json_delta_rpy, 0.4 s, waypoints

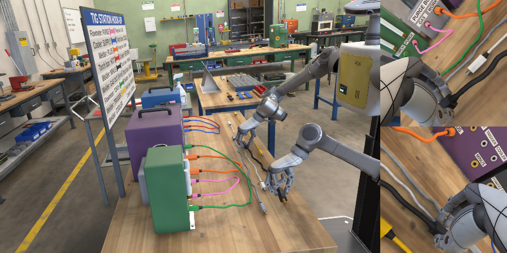R 564 -148 27, 2 -21 -98, 100 10 0, 21, tips 16 33 134, 25 70 135, 7 70 136, -11 45 65. L 549 317 48, 3 21 -98, -99 12 0, 20, tips 16 -32 134, 26 -67 135, 7 -68 135, -12 -47 60. Base. Camera 864 1138 650, -1 -93 -36, -99 5 -9

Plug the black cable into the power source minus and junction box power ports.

{"right": {"position": {"x": 0.6, "y": -6.2, "z": 31.2}, "grip": 0.36, "thumb": {"thumb_x": -1.2, "thumb_y": -7.5, "thumb_z": 1.1}, "index": {"index_x": 1.0, "index_y": 6.7, "index_z": 0.4}, "middle": {"middle_x": 0.0, "middle_y": 6.7, "middle_z": -1.4}, "ring": {"ring_x": 0.0, "ring_y": -1.0, "ring_z": 5.0}}, "left": {"position": {"x": -0.1, "y": 0.0, "z": 0.5}, "grip": 0.05, "thumb": {"thumb_x": -2.0, "thumb_y": -26.0, "thumb_z": -9.8}, "index": {"index_x": -2.1, "index_y": 12.1, "index_z": -4.1}, "middle": {"middle_x": -0.7, "middle_y": 11.6, "middle_z": -4.6}, "ring": {"ring_x": 0.5, "ring_y": 0.6, "ring_z": 0.1}}, "base": {"forward": 0.1, "left": 0.0, "turn_left": 0.0}}
